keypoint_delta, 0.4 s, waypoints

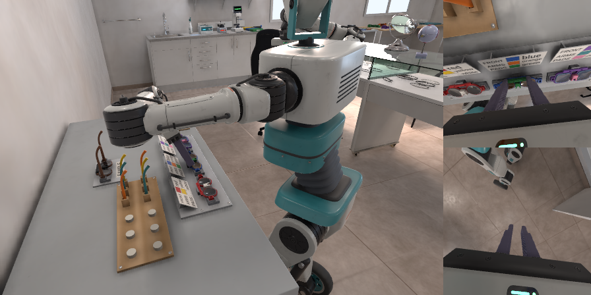R 282 316 1245, 0 100 -1, -92 1 40, 22. L -137 492 822, 35 93 13, -34 -1 94, 51. Base. Camera 534, -2 48 88, 100 3 0

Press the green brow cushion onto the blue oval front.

R500500500500500500500500500 L500494499496501514506501486
